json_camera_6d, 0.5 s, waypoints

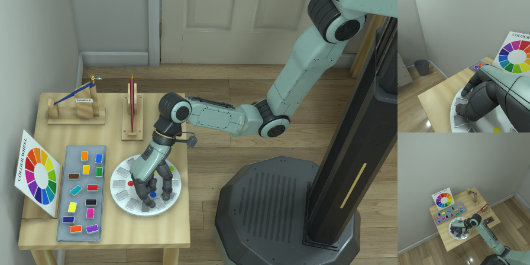R -112 184 1613, 21 84 50, -87 40 -30, 11, tips 19 35 148, 20 78 150, 8 52 90, -14 49 80. Camera 1460, 6 -58 -81
{"arm": {"position": [-0.112, 0.184, 1.613], "rotation": [0.453, 0.373, -0.810, -0.866, 0.401, -0.300], "gripper": 0.011, "thumb": [0.019, 0.035, 0.148], "index": [0.020, 0.078, 0.150], "middle": [0.008, 0.052, 0.090], "ring": [-0.014, 0.049, 0.080]}}

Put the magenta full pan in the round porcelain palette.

{"arm": {"position": [-0.133, 0.174, 1.593], "rotation": [0.387, 0.373, -0.843, -0.905, 0.328, -0.270], "gripper": 0.011, "thumb": [0.020, 0.035, 0.148], "index": [0.021, 0.078, 0.150], "middle": [0.008, 0.052, 0.090], "ring": [-0.014, 0.049, 0.080]}}
